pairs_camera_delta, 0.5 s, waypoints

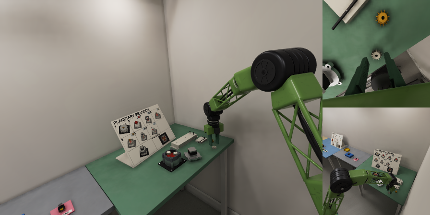R 339 237 981, 11 96 26, 95 -18 25, 37. Camera 548, -11 -96 -26

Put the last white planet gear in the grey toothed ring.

position x=+2 y=+20 z=+5 rotation rx=+0.4 ry=+3.5 rz=+0.9
